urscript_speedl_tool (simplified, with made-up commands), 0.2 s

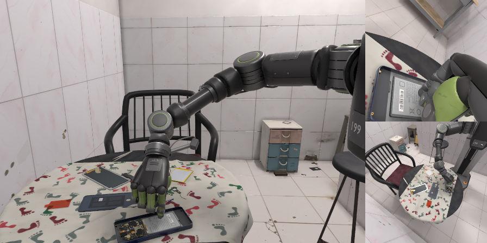R -57 353 518, -2 99 -13, -11 -13 -99, 0, tips 23 45 76, 21 52 110, 6 50 71, -12 46 64, -26 44 58. Camera 383, 0 26 97, 100 1 0

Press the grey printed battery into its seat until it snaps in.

speedl(in_tool([0.003, -0.005, 0.049, -0.02, 0.00, 0.08]), a=5)
rq_move(255)
set_thumb([0.000, 0.000, 0.000])
set_index([0.000, 0.000, 0.000])
set_middle([0.000, 0.000, 0.000])
set_ring([0.000, 0.000, 0.000])
set_little([0.000, 0.000, 0.000])
